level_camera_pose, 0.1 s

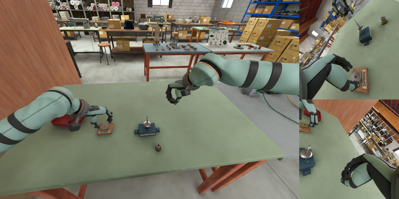R 109 310 374, 0 100 0, -53 0 85, 19, tips 13 24 104, 20 55 105, 5 55 105. L -191 399 313, 0 100 0, -68 0 -73, 39, tips 13 -14 104, 20 -65 106, 6 -65 106. Base. Camera 444, 2 64 77, 100 -3 0
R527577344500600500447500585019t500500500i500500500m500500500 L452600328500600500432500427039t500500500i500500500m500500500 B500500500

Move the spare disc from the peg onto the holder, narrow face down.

R527577344500600500447500585004t501511497i499494498m501495498 L452603328500600500432500427039
